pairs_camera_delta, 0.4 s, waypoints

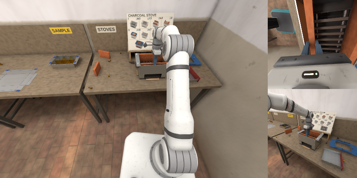R 170 -213 831, 1 75 66, -6 -66 75, 20. Base. Camera 674, 0 -62 -78

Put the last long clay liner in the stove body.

position x=+0 y=+0 z=+0 rotation rx=-0.3 ry=-0.4 rz=+0.4 grip=+15 | base forward=+1 left=+0 turn_left=+0.0
